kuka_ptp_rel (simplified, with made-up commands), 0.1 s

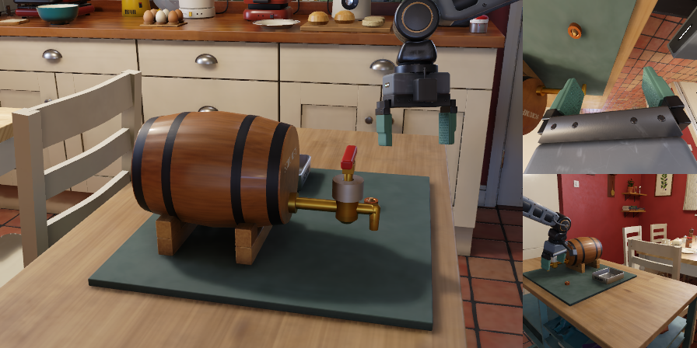R joints -6 7 106 17 70 72, 443 96 140, -6 28 -96, -95 -30 -3, 94. Torso joints 325. Camera 531 1060 438, 16 -92 -36, -99 -17 -1

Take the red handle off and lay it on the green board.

PTP_REL {A1 -3.00, A2 -0.11, A3 -0.90, A4 -3.99, A5 -1.11, A6 -1.02}
